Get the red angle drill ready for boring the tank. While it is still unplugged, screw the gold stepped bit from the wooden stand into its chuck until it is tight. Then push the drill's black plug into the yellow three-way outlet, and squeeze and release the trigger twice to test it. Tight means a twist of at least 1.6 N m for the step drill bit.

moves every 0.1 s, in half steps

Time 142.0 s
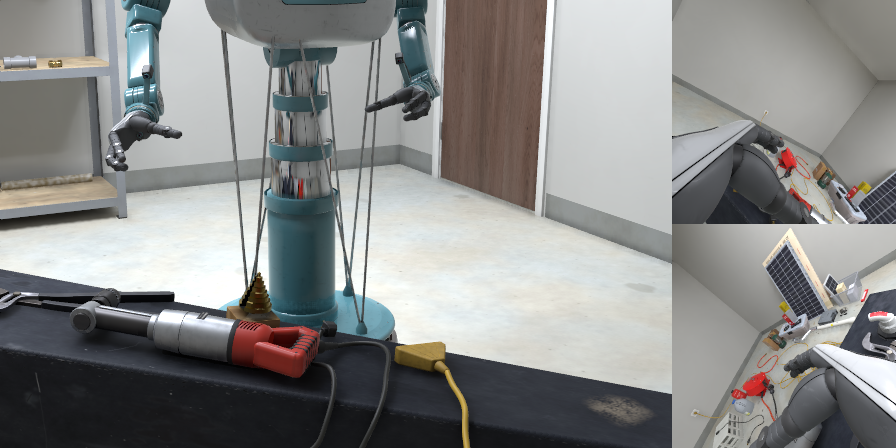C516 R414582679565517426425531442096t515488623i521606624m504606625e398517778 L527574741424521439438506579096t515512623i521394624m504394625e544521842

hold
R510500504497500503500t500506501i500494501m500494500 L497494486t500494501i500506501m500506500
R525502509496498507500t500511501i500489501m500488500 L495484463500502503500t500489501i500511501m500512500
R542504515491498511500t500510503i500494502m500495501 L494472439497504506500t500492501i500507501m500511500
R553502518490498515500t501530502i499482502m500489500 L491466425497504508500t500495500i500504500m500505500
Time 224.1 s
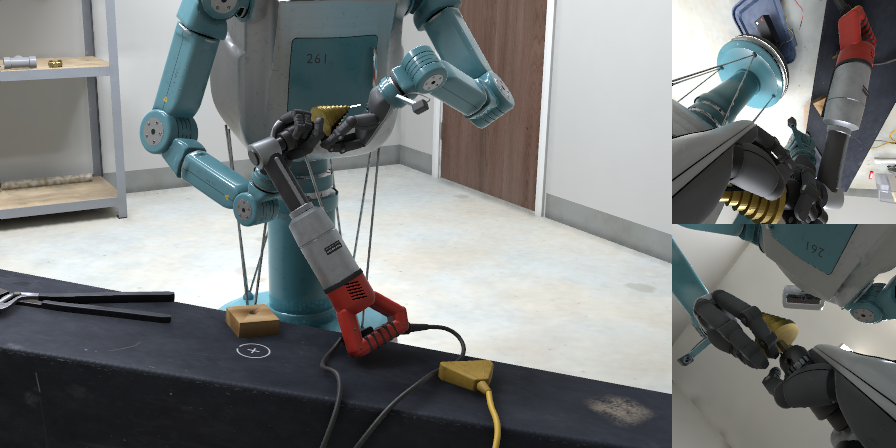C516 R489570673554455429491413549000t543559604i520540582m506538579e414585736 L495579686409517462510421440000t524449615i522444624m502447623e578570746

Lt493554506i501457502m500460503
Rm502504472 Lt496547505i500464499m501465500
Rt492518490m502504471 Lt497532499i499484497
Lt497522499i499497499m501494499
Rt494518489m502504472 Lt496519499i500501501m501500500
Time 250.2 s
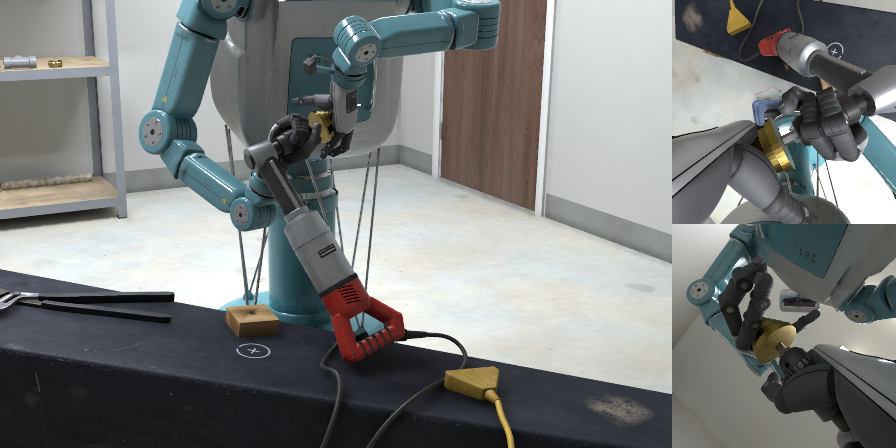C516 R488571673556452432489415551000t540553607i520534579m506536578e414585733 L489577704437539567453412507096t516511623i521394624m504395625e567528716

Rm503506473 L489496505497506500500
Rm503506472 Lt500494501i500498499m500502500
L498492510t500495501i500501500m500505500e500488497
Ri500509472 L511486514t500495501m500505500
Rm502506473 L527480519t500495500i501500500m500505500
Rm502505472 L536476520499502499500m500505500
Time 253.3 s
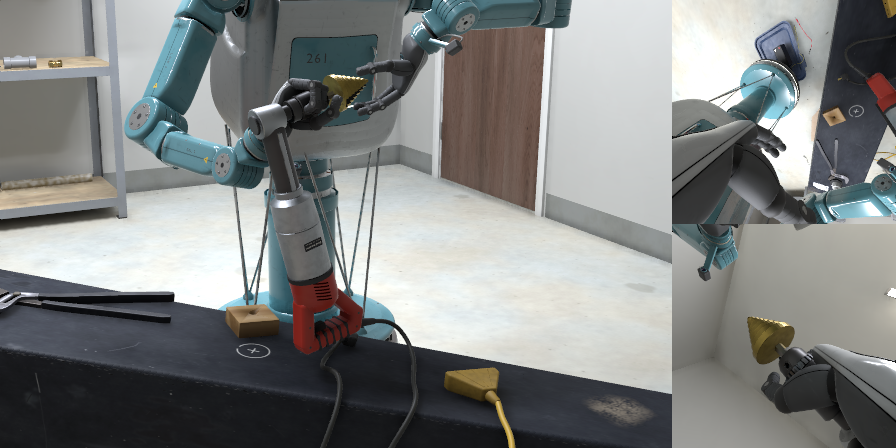C516 R497553621575486435504403525000t540554607i520534578m506536577e414575698 L512557691411528465500422438084t515503625i521404626m504403625e607520741

R466488483 L490488496507470502500
R475496485508498509500t494517492m503505473 L492488494507470502500
R480500488 L490488496507470502500e501470499
R486500491 L492488497507474502500
R489496494507500510500 L493490498504480501500
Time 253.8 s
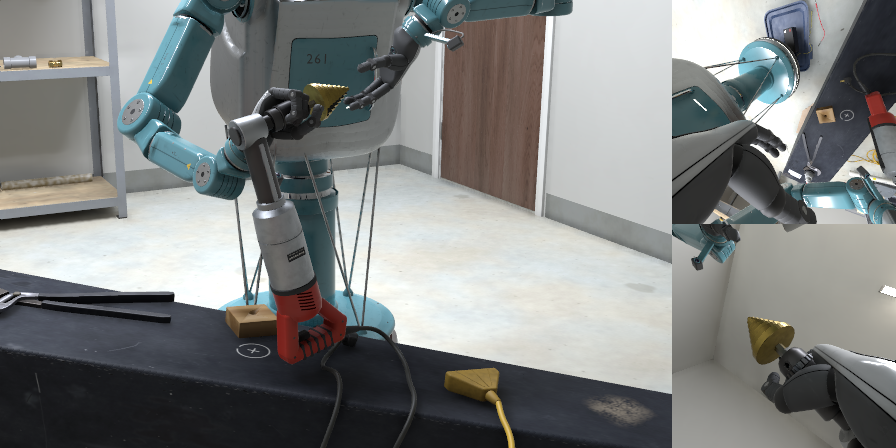C516 R490556618576485437502403525000t540554607i520534579m506536577e411574697 L510555688422530444518426435084t515503625i521404626m504403625e607514741

R493488496 L496494501503488500500
hold
hold
hold
L500498503499500501500
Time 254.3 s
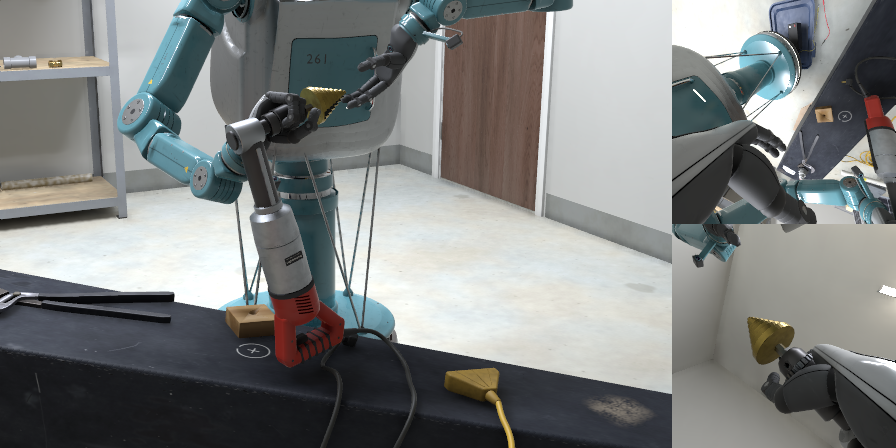C516 R489557618576485437502403525000t540554607i520534579m506536577e412574696 L510554687425530441522427435084t515503625i521404626m504403625e607513741

Ri501509473
R501478499
R500476497 L500496506
hold
R499478499
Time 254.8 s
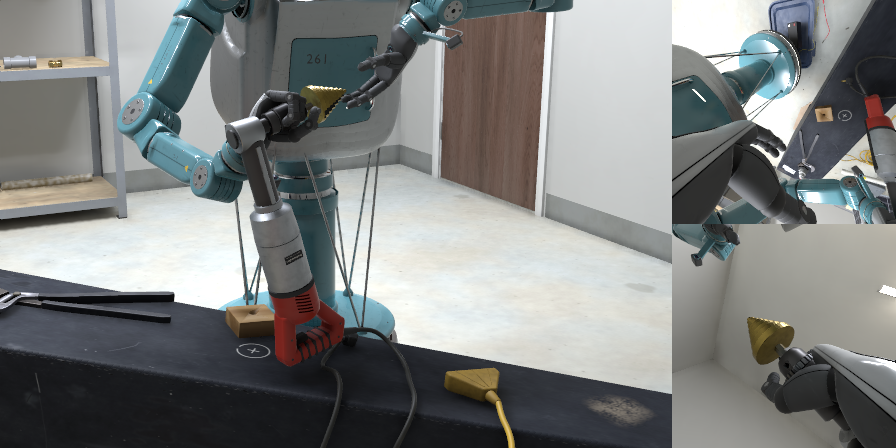C516 R490557618576485437502403525000t540554607i519534579m506536577e412574696 L510554687425530440523427435084t515503625i521404626m504403625e607513741

R500480500510500516500
hold
hold
Rt495517491m502505473
hold
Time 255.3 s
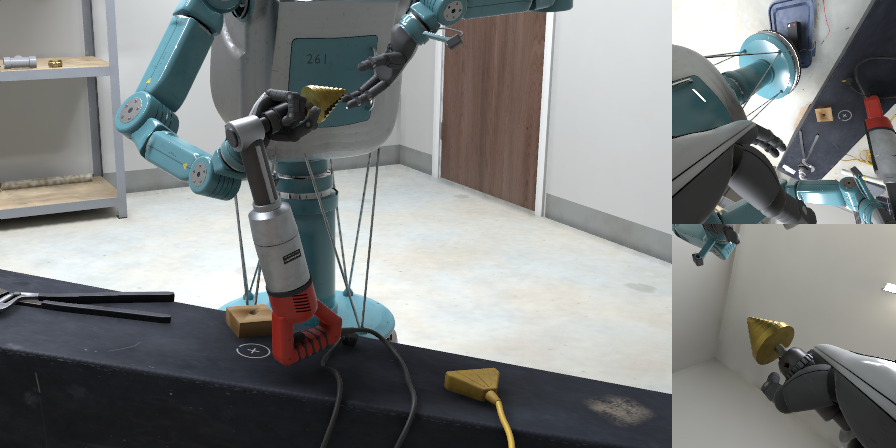C516 R490557618576487437504403524000t540554607i519534579m505536577e410573697 L510554687425530440523427435084t515503625i521404626m504403625e607513741

R500480500 Lt500496500i500504500m500504500
R503484503
R504488507 L496500504500498500500t500499500i500500499m500500499
R505492511508500514500 L489502503501496501500t500488501i500507501m500504500
R507494513510500516500 L480502503504494504500t500500499i500501500m500501500
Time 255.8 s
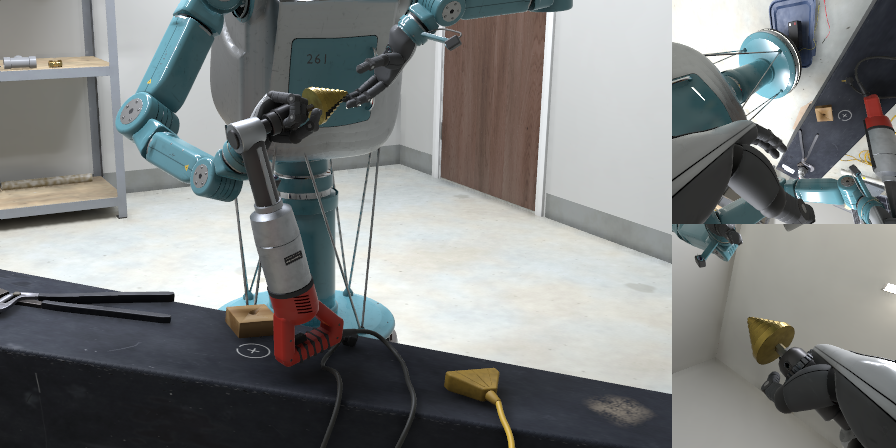C516 R490558619576487437504403524000t540554606i519534578m505536577e410574697 L509554687426530440523427435078t515500625i521407625m504406625e607513740

R507496513 L473504504506492506500t500492500i500507500m500504500
R507496513 L469506502507490507500t500505499i500497499m500499500
R505494514510500513500t494517492 L466506502506490509500i500497500m500499500
R501492516 L467504504506490509500
R495492518507498513500m503505474 L467504504506490509500t500502500
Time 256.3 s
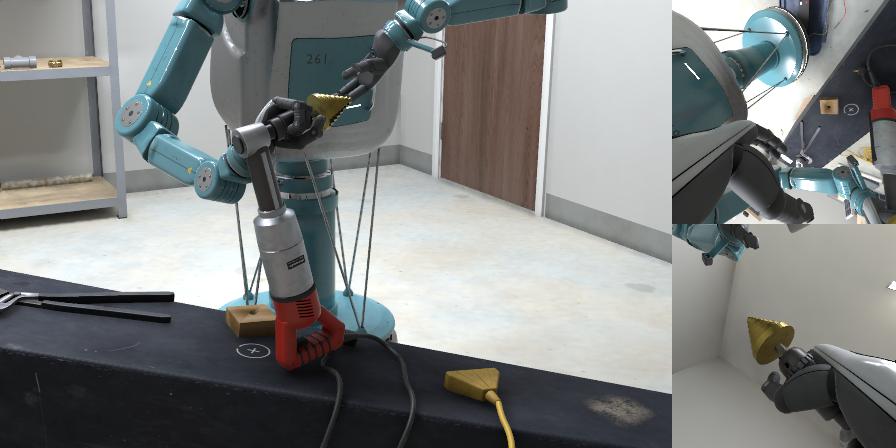C516 R492561623577490436506403522000t540554606i519534578m505536577e410575700 L501556687429529435534433433075t515498624i521408626m504408625e603513736

R487492521504498510500 L467504504506490509500
R480490525504498507500t494517492 L466506502506490509500
R476488529504496507500e474494511 L467506504507490507500
R471488534501496507500e472492511 L467504501507490507500
R467490538501496507500e466488511 L467506501506490509500
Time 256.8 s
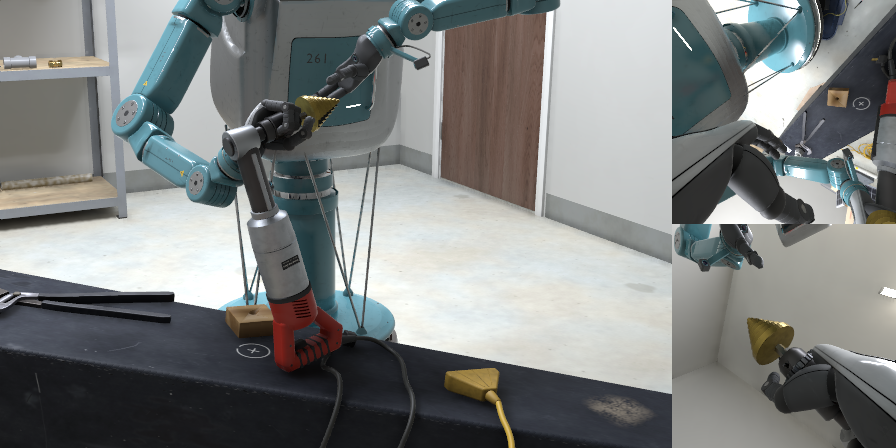C516 R486562629578486439503403525000t540554607i519534578m505536577e406575705 L492558686433528431544440433076t515499624i521408626m504408625e597512731

R464492540501496507500e459486512 L467506498506490509500
R463498539501494507500e460484508 L470506492
R463500539501494507500e463484505 L473506487503496503500
R463504539501494507500e466482505 L473508481
R463506539498494507500e470484504 L474510476
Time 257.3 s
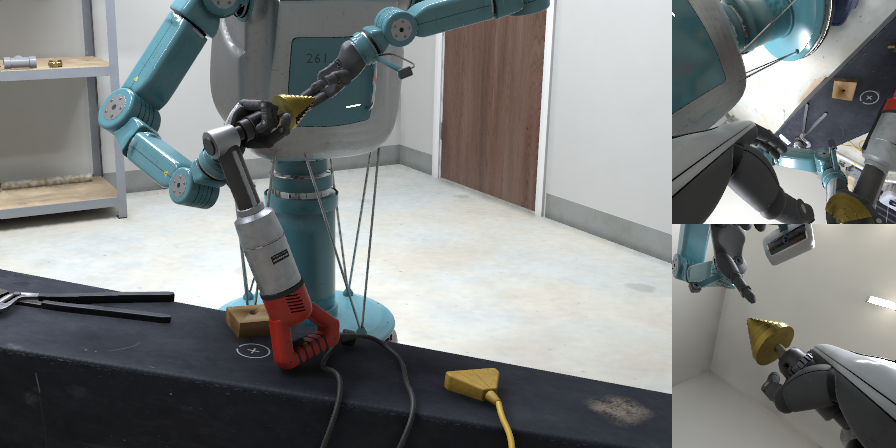C516 R477563639579481442497404528000t540554607i519534578m505536577e399573712 L485560683436528428551445434076t515499624i521408626m504408625e590513725

R466508533498494507500e475486500 L474510473
R471508528498494507500e479488495 L474510470
R480506519e486490491 L474508470
R490504510e493494487 L478508474
Rm504505473e499494484 L483506483
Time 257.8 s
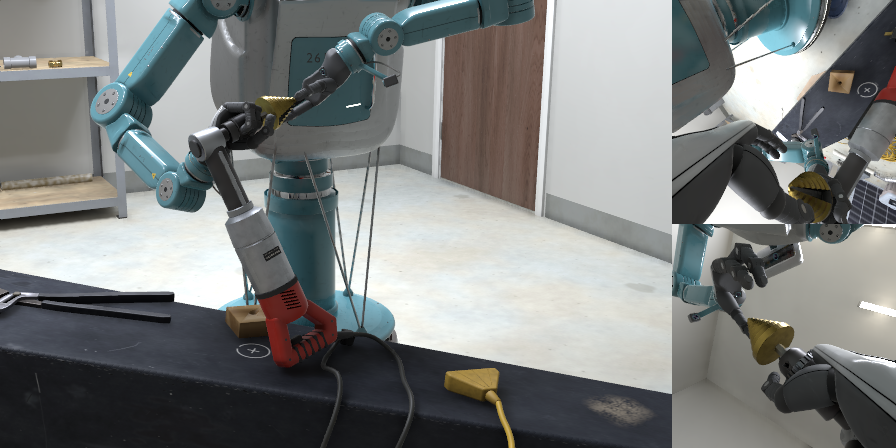C516 R470564646580478445494405530000t540554607i519534579m505536577e395572715 L478563676436528428550445434076t515499624i521408626m504408625e583518721

Re499496482
Re499494482
Re499494482
Re499494482
Re499494482
Ri502508473e499494482
Re499494482
Re499494482
Re499494482
Rt495517492e499494482 L500498500
Re499494482
Re499494482
Ri501508473e499494482
Re499496482
Re499496482 L500498500
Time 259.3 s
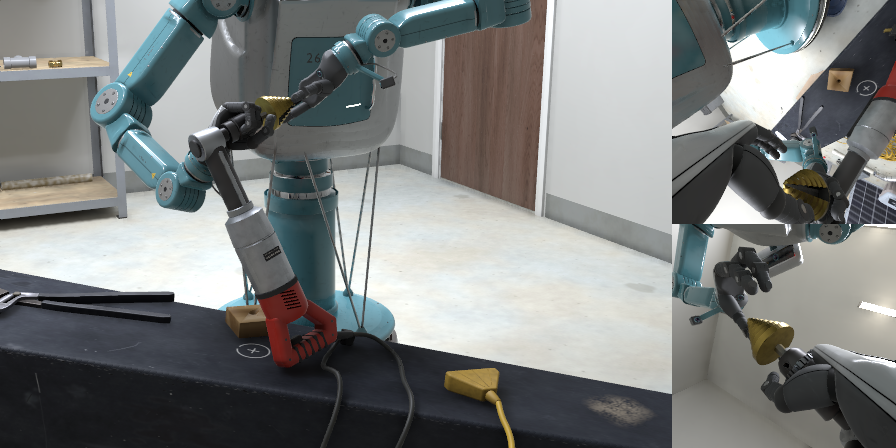C516 R470564646580478445494405530000t541554607i520534579m506536577e394572715 L477563674436528428550445434076t515499624i521408626m504408625e582518720

Rm503505473e499496482 L502498490500504500500
Re499496482 L500496480500512500500
Re499496482 L496496476499516501500
Re499496482 L491496473499516501500
Rt494517491e499496482 L485500473500512500500
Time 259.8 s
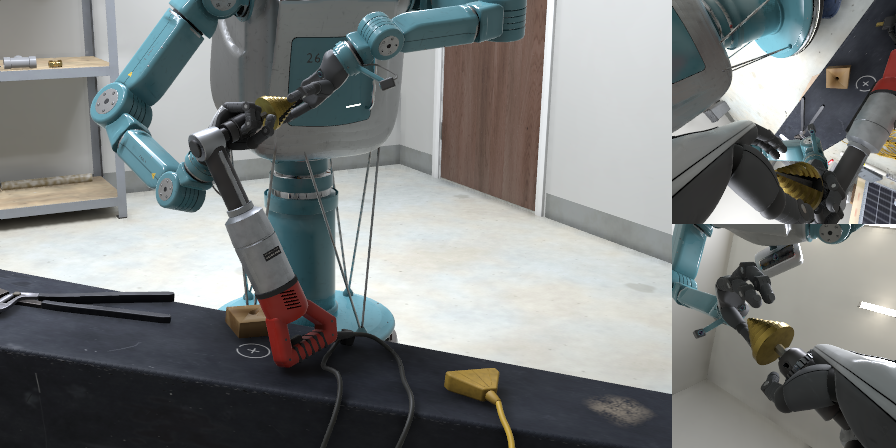C516 R470564646580478445494405530000t541554607i520534579m505536577e394572715 L476563671430527434545445430076t515499624i521408626m504408625e579526720

Re499496482 L479504476
Re499496482 L479506481500502500500
Rt494517492e499496482 L483506486
Re499496482
Re499496482
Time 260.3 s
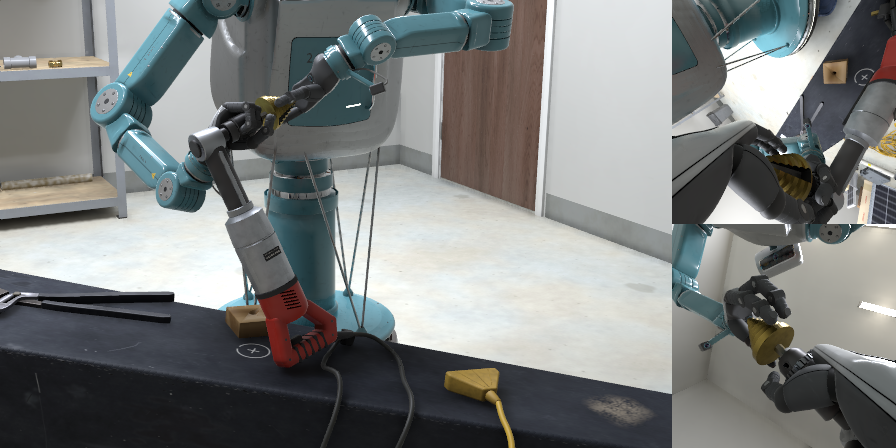C516 R470564646580478445494405530000t540554606i520534579m505536577e395572715 L471564665427527437542445428076t515499624i521408626m504408625e573529718

Re499496482 L500500500
Re499496482
Re499496482
Re499496482
Rt493517492e499496482
Re499496482 Lt500495500i500504500m500505500
Re499496482
Rt494517492i500509473e499494482 Li500504500m500505500
Rm502505473e499494482 Lt500496500i500504500m500505500
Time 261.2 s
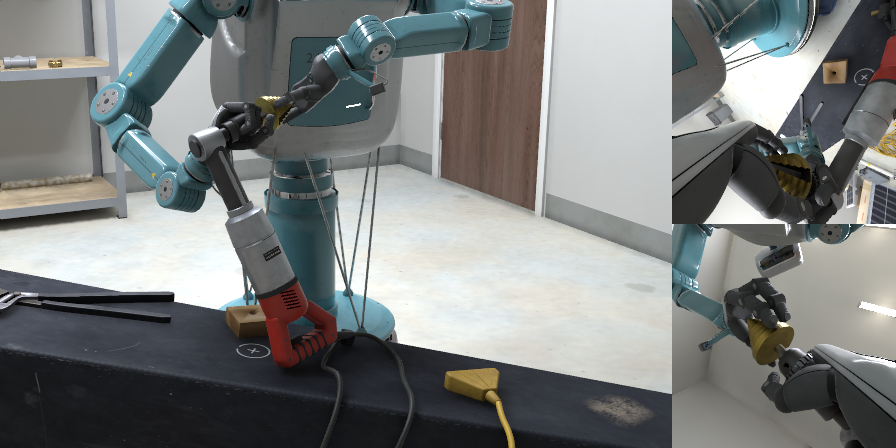C516 R470564646580478445494405530000t540554607i519534579m505536577e395572715 L471564665427527437542445428067t515495624i521412626m504412625e573529718

Re499494482 Lt500496500i500504500m500505500
Re499494482 Lt500496500i500504500m500505500
Re499494482 Lt500496500i500504500m500505500
Ri501508473e499494482 Lt500501500i500504500m500505500
Re499494482 Li500505500m500499500
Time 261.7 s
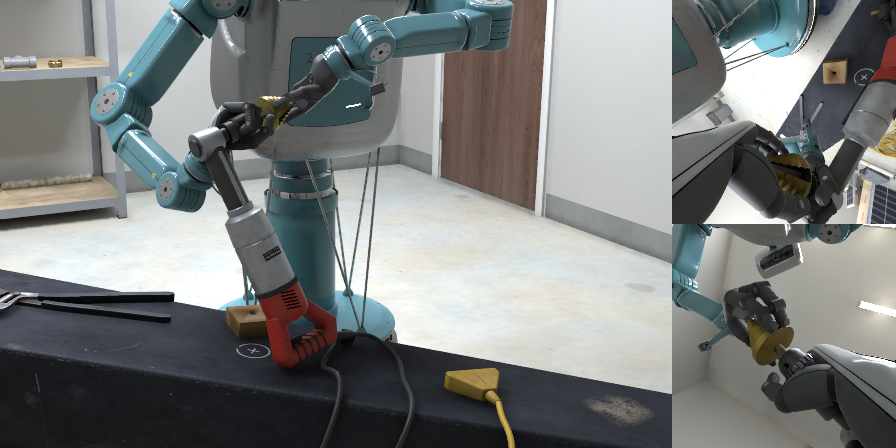C516 R470564646580478445494405530000t540554607i519534579m505536577e395572715 L471564665427527437542445428059t515492624i521418626m504418625e573529718

Rm503505474e499494482 Li500505500m500499500
Re499494482 L500498500t500492500m500503500
Re499494482 Lt502467495i499519497m500512498
Re499494482 Lt505447483i499533490m500519495
Re499494482 Lt506441476i499539486m500522493
Ri502508473e499494482 Lt506441475i499542485m501524493
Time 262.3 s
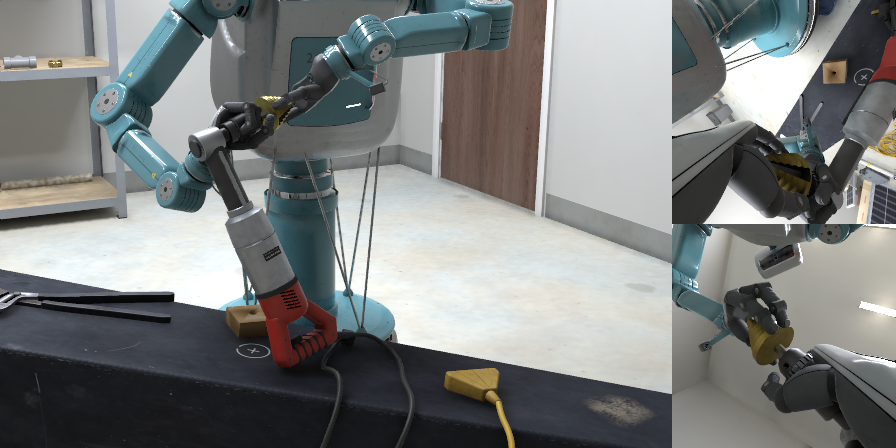C516 R470564646580477445494405530000t540554607i519534579m505536577e395572715 L471564665427527437542445428053t515489624i521420625m503420625e573529718

R499506501492500500500t496508497i501506488m500502490e499494482
Rt496503501i501502498m500502493 Lt507441474
Rt494488512i501507525m500504512
Rt485462519i502534544m500527538
Rt481449514i501562539m500558545
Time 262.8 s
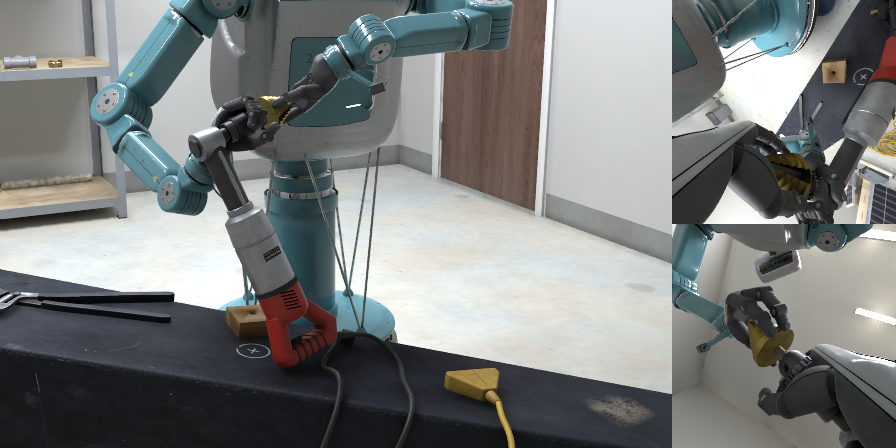C516 R470564646579473445492406534011t532527624i521556619m505551607e395572713 L471564665427527437542445428053t513489625i523421626m504420625e573529718

Rt483458505i501555518m499560531
Rt489474498i500533500m499537509
Rt493481495i499513497m500518500
R503506497t493486495m500508499
Rt494490496i500503499
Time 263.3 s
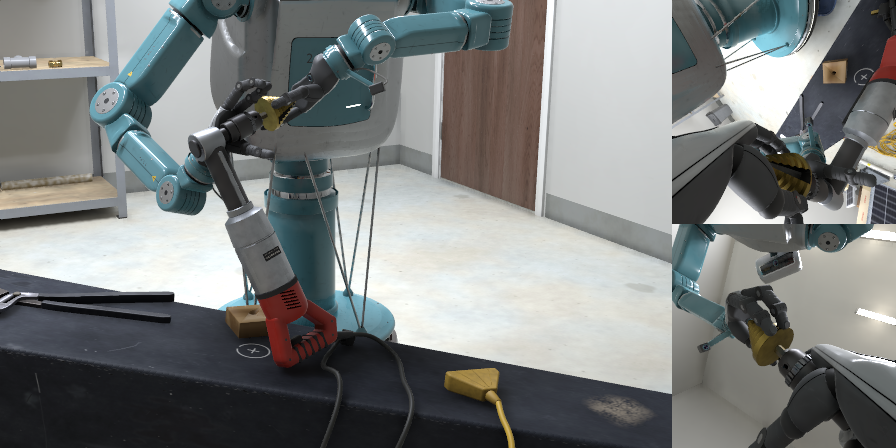C516 R470564646580473446492406534096t515484622i521604625m504605626e395571713 L471564665427527437542445428053t513488625i523421626m504420625e573529718

Lt510441474
R501508499506500503500t499502501i500496501m500496500
R500510500510502499500t501506502i500489501m500490500
R496512501516504496500i500487501m500489500
R493516504520508492500t501504502i500490500m500489500
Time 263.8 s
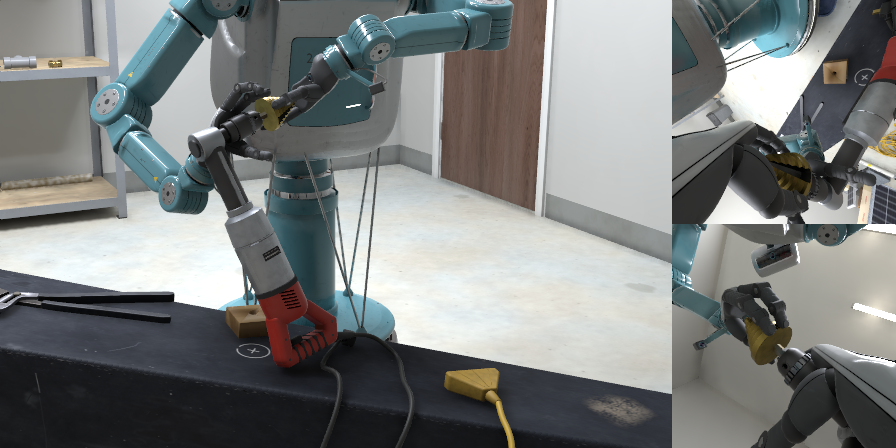C516 R469565646577475442490404528092t514487622i521592626m504595626e395572715 L471564666427527437541445428053t514488625i523421626m504420625e573529718

R490516507523510489500i500491500m500489500
R491514508524510488500t501509503i500501500m500500499
R490512507526510486500t501527504i500492500m500497500
R490510507524510485500t500502501i500498500m500496500
R490508507523510486500t500499499i500499499m500495500 Lt510441474
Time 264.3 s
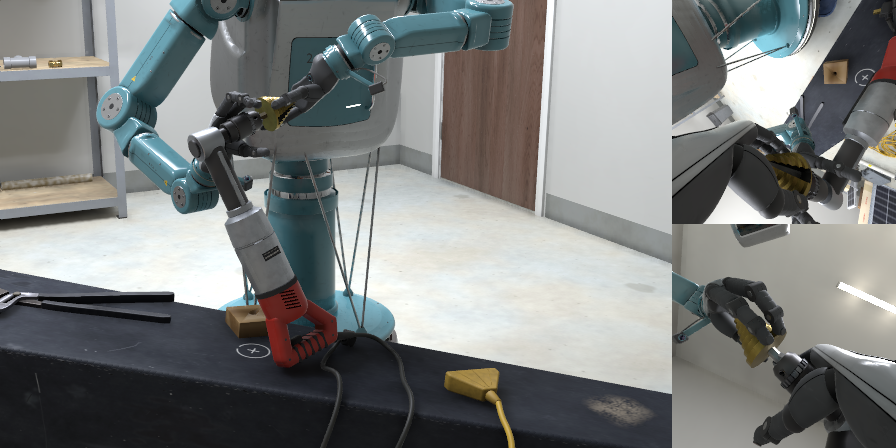C516 R466568648569480430480402508071t515500626i521584626m504587625e395574725 L471564666427527437541445428053t514488625i523421626m504420625e573529718

R490508507523510486500t500499498i500499499m500495500
R489508505521510488500t500507499
R490508504519508490500t500508499
R494506503514506492500t500508500i500498500
Rt501523498i500483498m500491498
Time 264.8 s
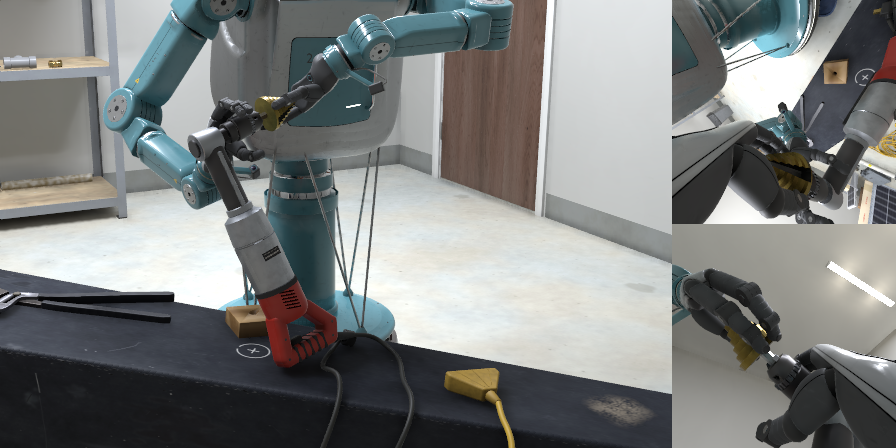C516 R464569649562485423471404495062t515506625i521583625m504583625e396576734 L471564666427527437541445428053t515488625i523420626m504420625e573529718

Rt499500500i500500501m499500500
Rt499498500i500505501m500502501
R500500500m500505501
hold
hold
R500502500
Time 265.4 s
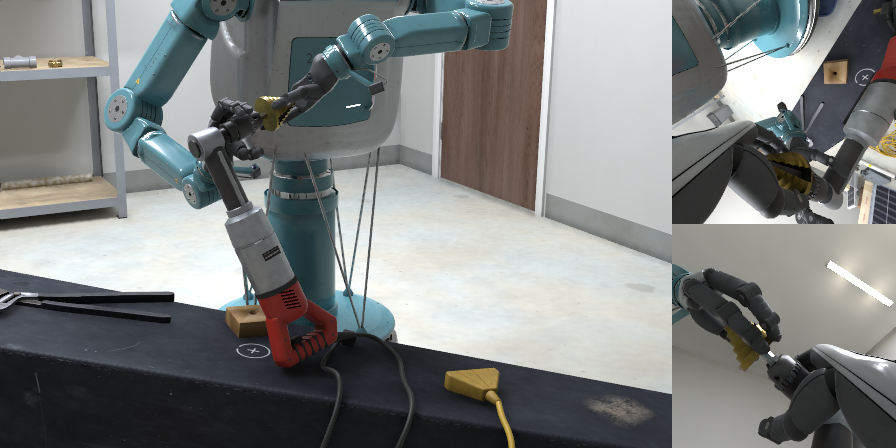C516 R463569649562485423470405494058t515511625i521583626m504584626e396576734 L471564666427527437541445428053t515488625i523420626m504420625e573529718

R500506500
hold
Lt510441473i497542484
hold
hold
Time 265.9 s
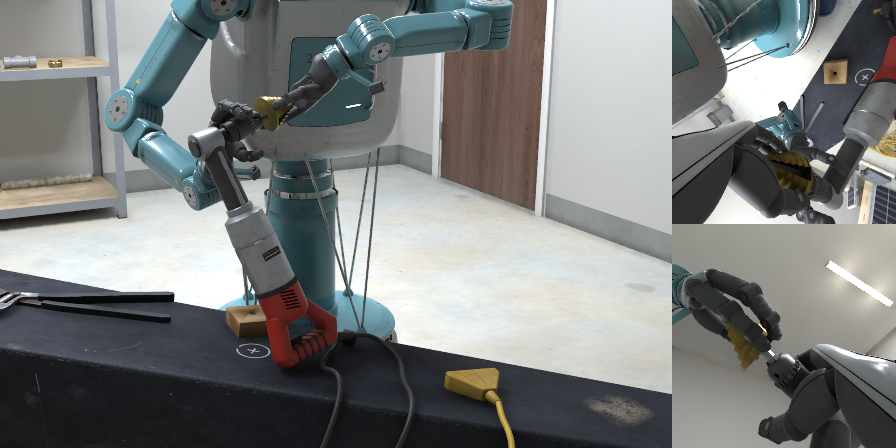C516 R463570649562485423471405495058t515511625i521583626m504584626e396576734 L471564666427527437541445428053t518488625i522420625m504421625e573529718

hold
R497494503499502499500t500503500i500499500m500498500
R496488507499502496500t500506500i500496500m500495500
Rm500495500 Lt504441474
R499498501t500504500i500495500m500495500
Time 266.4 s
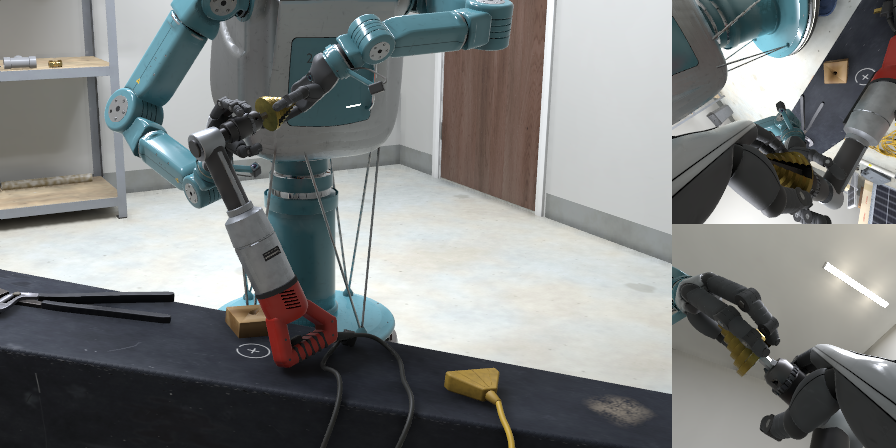C516 R463569650561484422469405495050t515515625i521580626m504580626e396576735 L471564666427527437541445428053t520488625i521420625m503421625e573529718

Rt500504500i500494500m500495500
Rt500504500i500494500m500494500
Rt500504500i500493500m500494500
Rt500505500i500493500m500494500
Rt500505500i500493500m500494500 Lt503441474
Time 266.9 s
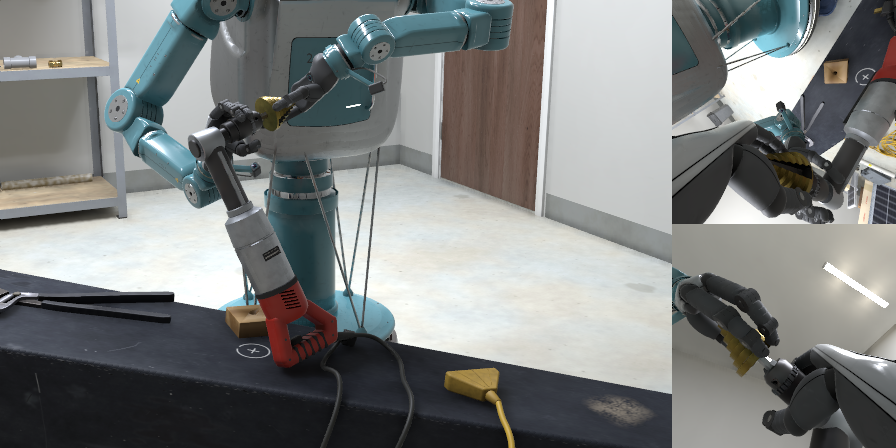C516 R463569650561484422469405495037t515520625i521571626m504572626e396576735 L471564666427527437542445428053t519488625i521420625m503421625e573529718

Rt500505500i500493500m500494500
Rt500505500i500493500m500494500
Rt500506500i500498500m500494500
Rt500506499i500499499m500494499
Rt500506499m500494499 Lt502441474m502523493
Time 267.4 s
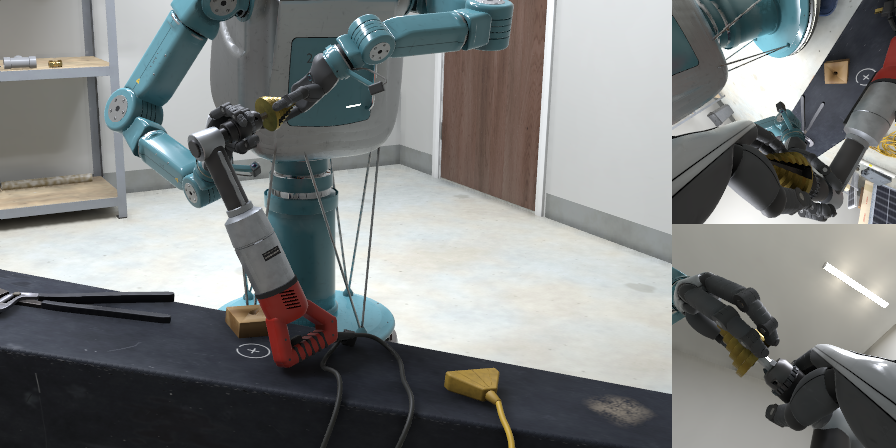C516 R463568650561484422469405495021t515528625i521565626m504562626e396576735 L471564666427527437542445427053t519488625i521420625m503421625e573529718

Rt500505500m500495500
R500500500m500496500
Rt500504500m500495500
Rt500505500m500495500
Rt500500499m500495500
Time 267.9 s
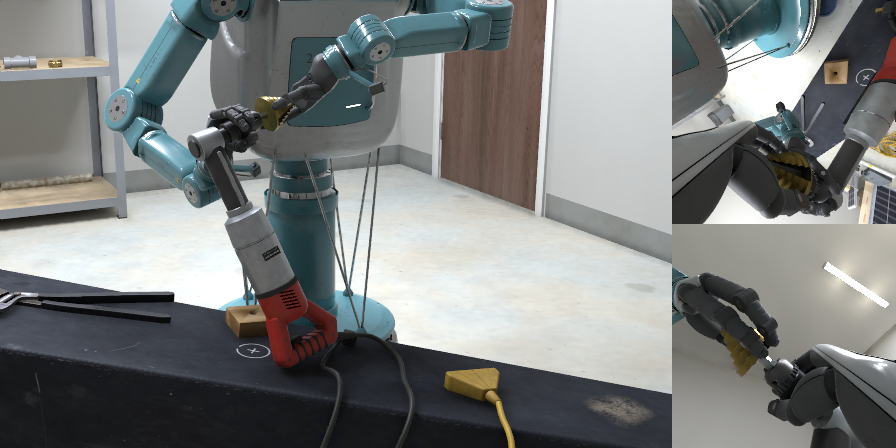C516 R463569650561484422469405495010t515535625i521564625m504554625e396576735 L471564666427528438541445427053t516488625i522420625m504420625e573529718

Rt501516494i500489497m500496498
Rt505537481i499475490m501490493
Rt508549466i498466482m501484489
Ri498470483
Rt506539472i498473485
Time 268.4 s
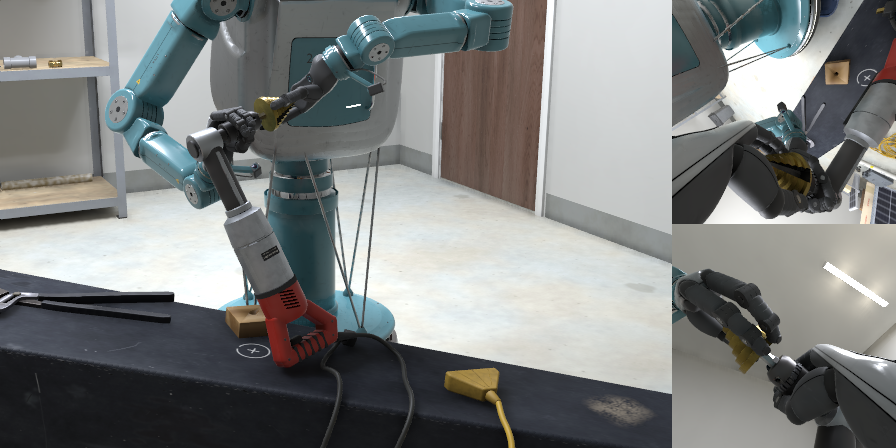C516 R463569649561484422468405495000t517546619i521555621m505546620e397576735 L471564666427528438541445427053t514488624i522420625m504419626e573529718

Rt506537474i498474486m500491495 L500500500500500500500
hold
hold
hold
hold
L500500500500500500500
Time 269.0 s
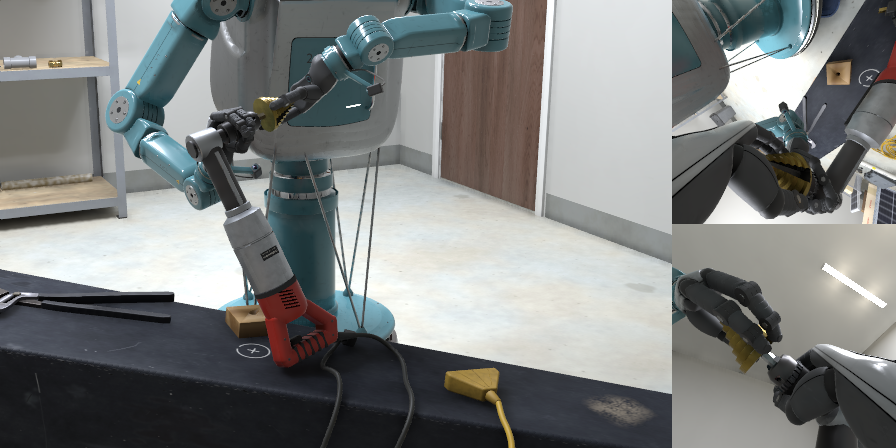C516 R463569650561483422468405496000t516546620i521554621m505545620e397576735 L470565667426528439540446426053t514488624i522420625m504420626e573529718

Rt506537473i498475486
Rt506536472i498476486
Rt506536473i499477487m500493496
hold
Rt505534474i499478488 L500500500500500500500
hold
Rt506533474i500479488m500494497
R500496500501500501500
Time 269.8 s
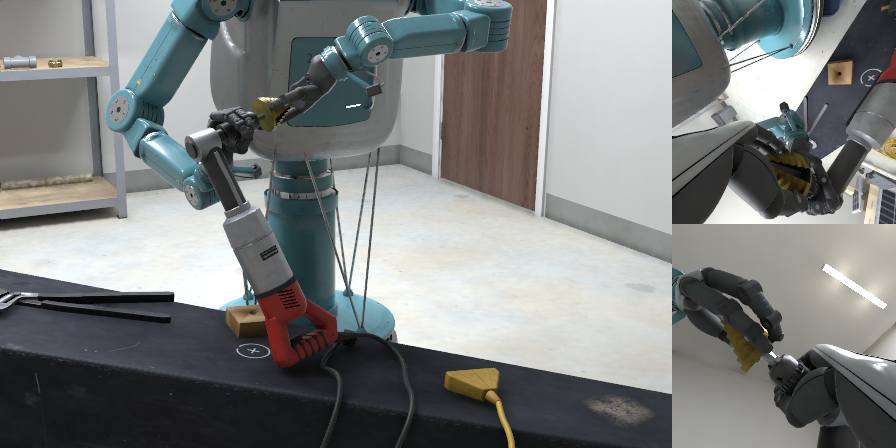C516 R463569650561483422468405496000t516546618i520554621m505544620e397576735 L470565667426528439540447426053t514488624i522420625m504420626e572530718

Rt505532475i500480488 Lt508443476i498541486m501524493
Ri500479488m498494496 Lt503470494i498521496m501512497
Rt505533476 Lt501500500i498500500m499500500
Rt504534477i500479488m498494496 Lt502501500i496499500m499499500
Ri499478488 Lt502502500i498499500m500499500
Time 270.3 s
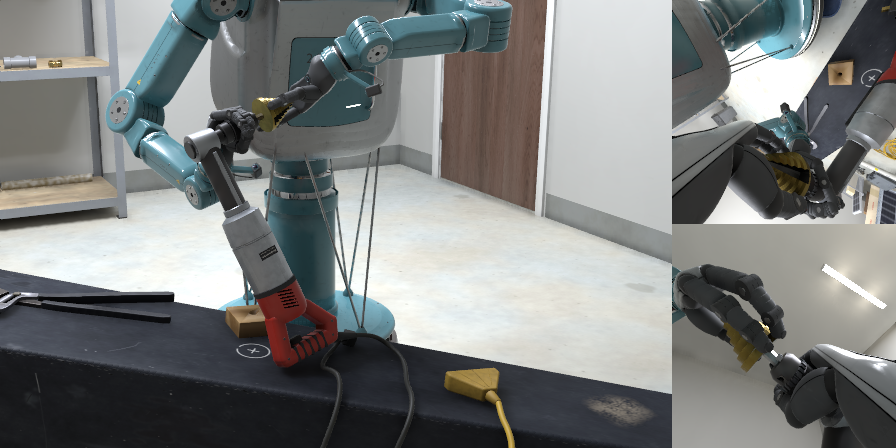C516 R463568649560482422468405497000t517547617i521554621m506544620e397577735 L470565668426529440540446425057t513489624i523417626m503416626e572530718

R499500501t504534477 Lt501502500i499500500
Rt504534476i499476486m499493495 Lt500504500i499500500m501500500
Rt506535473i498475485 Lt501509499i499495499m501496499
Ri498474485m499492495 Lt501510499i498487499m501489499
Rt507534475i498473485m500492496 Lt501511500i498481499m501483499
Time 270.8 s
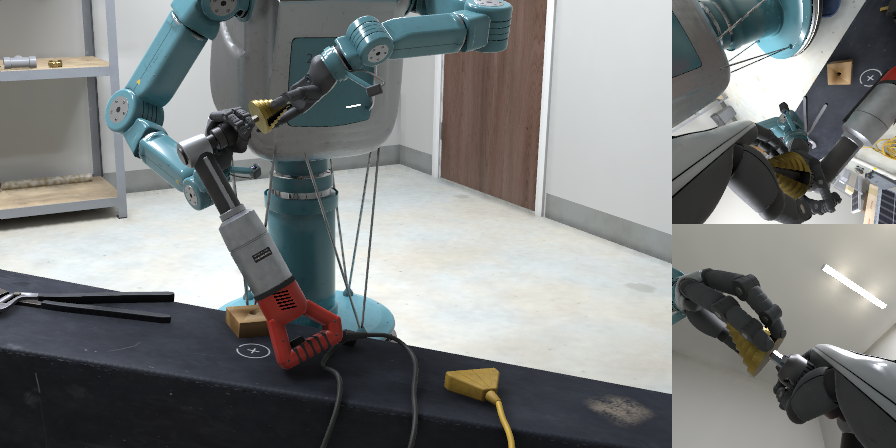C516 R463569650561482422468405496000t516552616i522555622m505543619e397576735 L470565667426528439540446426074t514497624i522409625m504408625e572529718

Rt507533476i498472484 Li499489500m500488500
Ri498471483m500492496 Lt501503500i500499500m500497500
Rt507534475 Li501506501m499504500
Ri498470482 Lt500499500i501504499m500506500
hold
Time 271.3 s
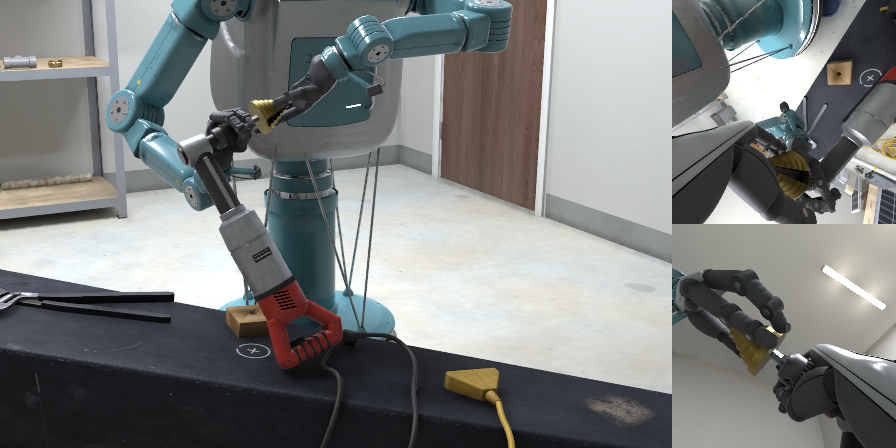C516 R463569650560482422468405497000t516552618i521556623m505539617e397577735 L470565667426528439540446426086t515503624i521404627m504401625e572529718

Ri498469482 Li500500498
Rt508534474 Lm500501500
Ri498469481
Rm500495498
L506496500499498501500
Rt508535473 L514492495496496501500
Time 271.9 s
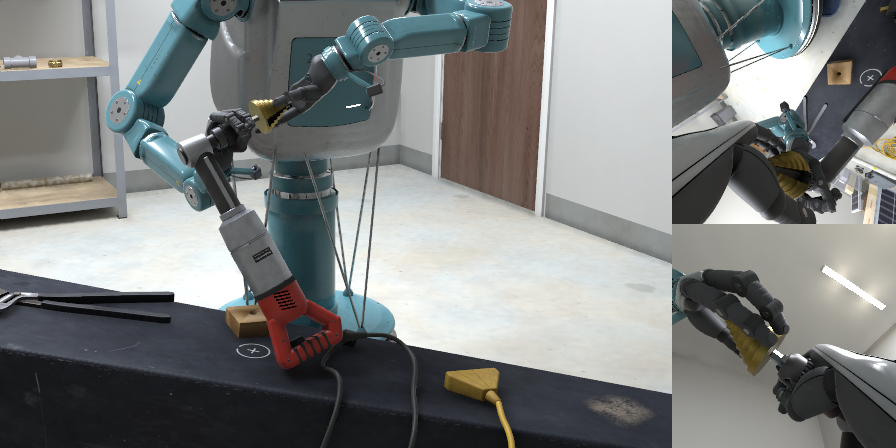C516 R463569650560482422468405497000t516552618i521555623m505538618e397577735 L471564667426528439541446426085t515503624i521404625m504403625e573529718

L520492497
Rm500495497 L518492507497498500500
R497496503506498503500 L521492516
R491500506508494506500 L526490524
R483502508511490509500 L534486529
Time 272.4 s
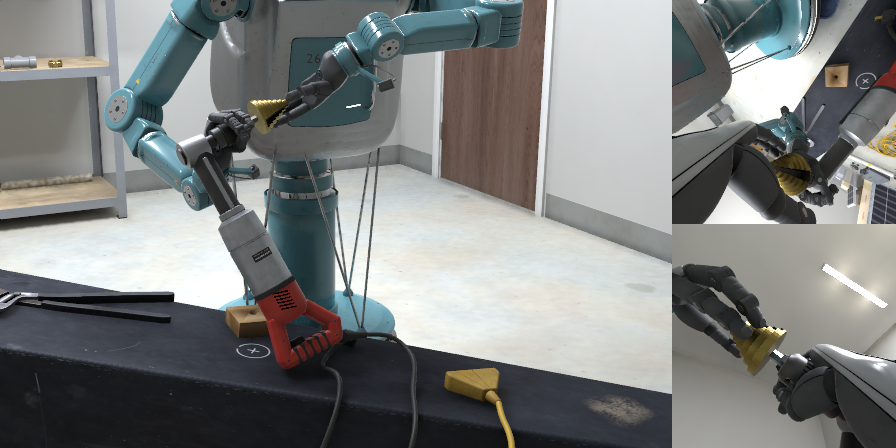C516 R462570650562483423469405495000t516552618i521555623m505538618e395576735 L476562669427527437542445428085t515503624i521404625m504403625e579527720

R476504512514486512500 L539484535
R467508518517484514500 L545484537
R460510519520480517500i498470482 L546484539500498500500
R453512520521478522500 L549490533503494503500
R447512520522476523500 L553500523506488506500
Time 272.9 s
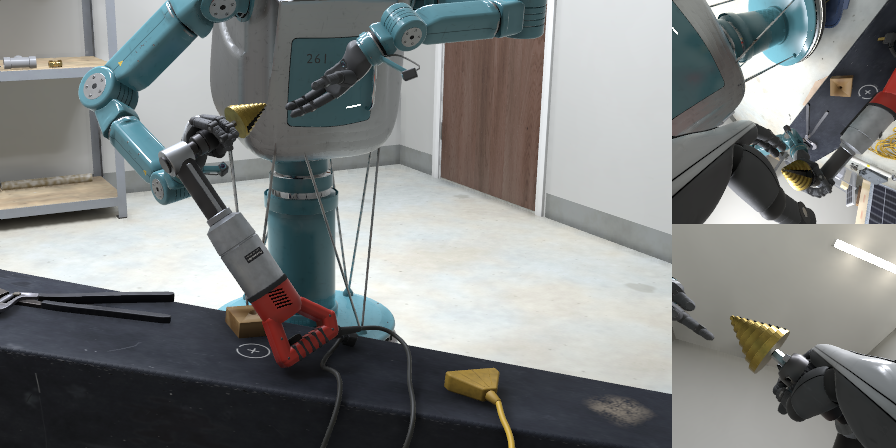C516 R454575655574499433480404480000t516552618i521555623m505538618e382563735 L488559678428527435544446429085t515503624i521404625m504403625e592524727

R445514520525476526500 L558512511508480509500
R443516516524474527500t508536472 L561522502511474511500
R443520513522474529500 L562528495511470511500
R443530510525476532500t508536472i498470481 L564528491511468514500
R446526508522476531500 L565528490511466514500
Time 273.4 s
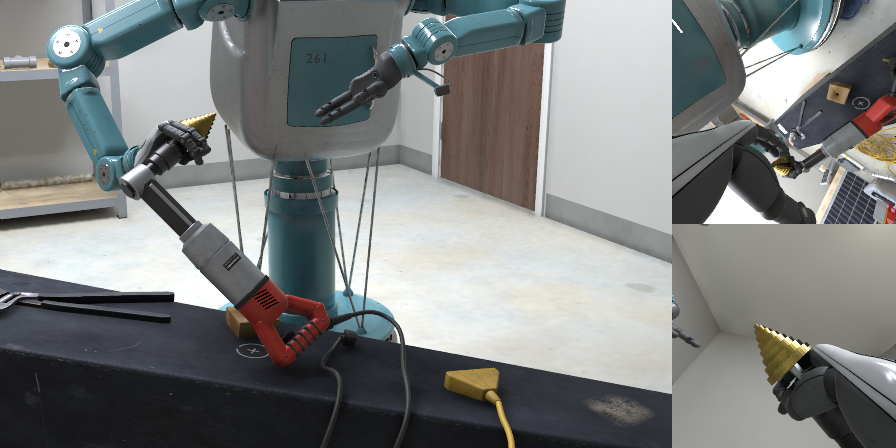C516 R440582659585524453505408462000t515552618i521555623m505538618e370543728 L504564677443527423565457437085t515503624i521404625m504403625e604527739

R448524506518478530500 L562526492511468511500
R466512502511486520500i498469481 L537514498507482507500
R513490502496506496500 L484492504497508497500
L472486505
Rt508536471i498470481
